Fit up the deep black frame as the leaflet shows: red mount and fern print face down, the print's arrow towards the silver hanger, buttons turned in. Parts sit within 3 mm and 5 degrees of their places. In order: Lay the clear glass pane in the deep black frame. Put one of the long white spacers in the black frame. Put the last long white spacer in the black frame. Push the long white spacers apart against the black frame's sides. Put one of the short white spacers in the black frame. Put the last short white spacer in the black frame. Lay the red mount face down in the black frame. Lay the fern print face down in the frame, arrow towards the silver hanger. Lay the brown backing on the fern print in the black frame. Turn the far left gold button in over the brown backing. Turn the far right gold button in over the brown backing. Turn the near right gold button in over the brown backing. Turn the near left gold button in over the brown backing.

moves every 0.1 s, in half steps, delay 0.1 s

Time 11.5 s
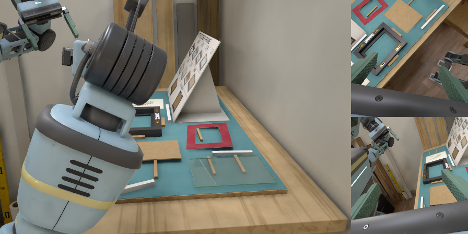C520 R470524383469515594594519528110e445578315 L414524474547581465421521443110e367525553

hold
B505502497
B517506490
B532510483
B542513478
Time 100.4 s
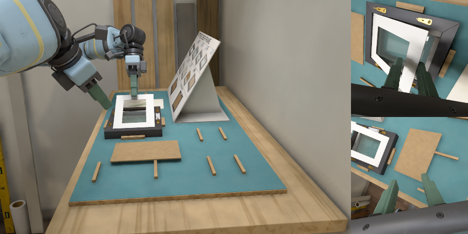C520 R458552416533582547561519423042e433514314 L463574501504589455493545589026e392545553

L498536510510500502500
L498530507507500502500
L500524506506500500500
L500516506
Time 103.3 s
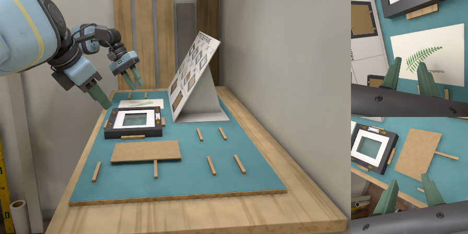C520 R458552416533582547561519423042e433514314 L463576540549585482420553528030e360534564

L503508503
hold
hold
L513518496
L526536493500498500500
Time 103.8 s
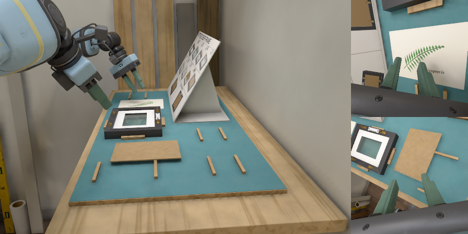C520 R458552416533582547561519423042e433514314 L463578541551585484419553524030e359534564

L527544492
L522538494
L513532496
L506526500
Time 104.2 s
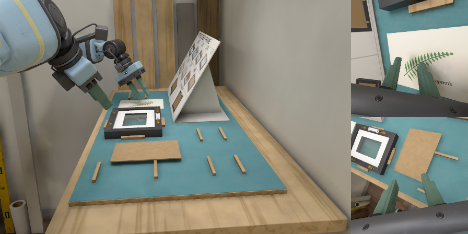C520 R458552416533582547561519423042e433514314 L469586539551585485419553523030e365539563

L503514500
L497504500
L482500498
L465502497
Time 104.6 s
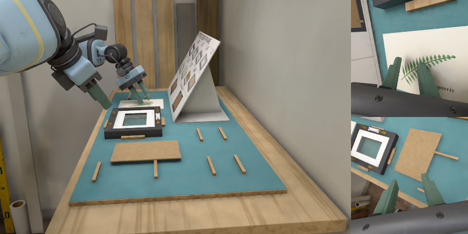C520 R458552416533582547561519423042e433514314 L469589539551585485419553523030e365540563

L456500496
L455500498
L458500498
L463500498
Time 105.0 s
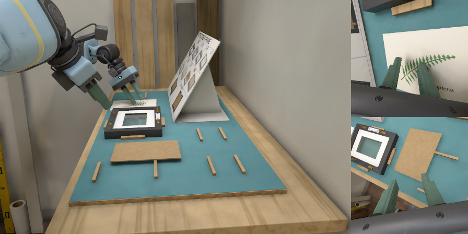C520 R458552416533582547561519423042e433514314 L461589539551585485419553523030e358535564

L479500497
L492498500
L494484500
L487468501
